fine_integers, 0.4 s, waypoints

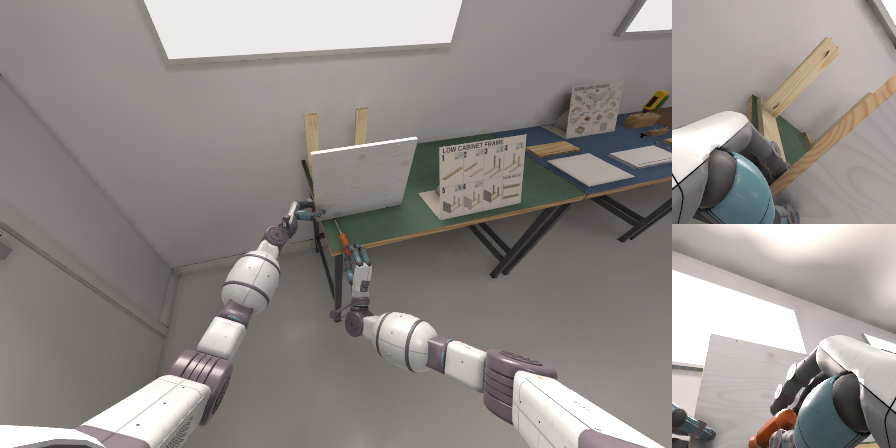R 681 -27 816, 94 34 -2, 18 -44 88, 12, tips 21 42 153, 34 76 154, 9 74 153. L 862 97 861, 44 -87 -24, -89 -45 0, 12, tips 22 -42 153, 34 -74 155, 10 -75 154. Base. Head 2 46. Camera 128 3 1536, 69 3 -72, 4 -100 0
68120,-2673,81620,14741,12753,17772,1243,2070,4229,15254,3429,7650,15448,859,7373,15304,86227,9657,86081,17605,-10850,13816,1194,2221,-4247,15251,3380,-7429,15481,965,-7531,15441,0,0,0,365,8016

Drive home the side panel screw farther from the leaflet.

68415,-2458,81349,20501,8183,21455,6,3168,7028,14154,3029,5749,14748,805,6299,14827,86104,9510,86096,17557,-10861,13787,44,2612,-6723,14348,3113,-5819,14848,848,-6062,14814,28,-28,-5,369,8016
